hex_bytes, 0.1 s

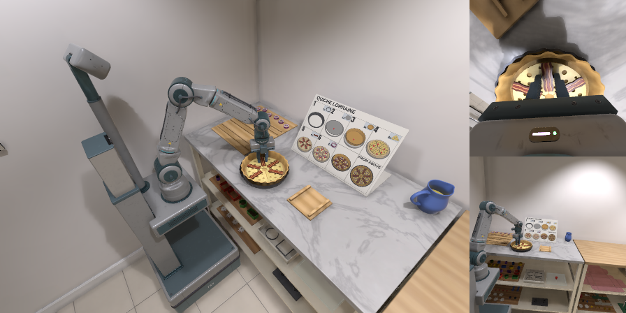R 59 792 874, 0 100 0, 99 0 10, 26. Base. Camera 820, -7 65 75, 99 10 0

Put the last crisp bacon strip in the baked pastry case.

8077FF7BA800800800ABE800800800
